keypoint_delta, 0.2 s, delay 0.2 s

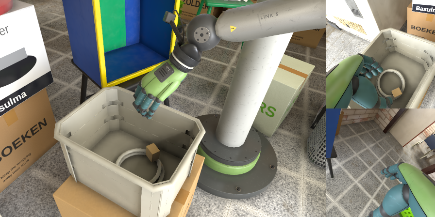R 168 197 1394, 0 100 0, -98 0 19, 96, tips 15 -12 123, 21 106 124, 4 106 125, -13 107 122, -28 104 102. L 7 401 499, 1 95 31, 84 -18 52, 60, tips 15 -9 124, 21 -84 126, 4 -84 125, -13 -85 121, -28 -87 109. Camera 1024, 5 65 76, 100 -8 0

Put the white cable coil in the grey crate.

R500500500 L499498500504498503496500499t500500500i500501500m500500500r500500500l500500499
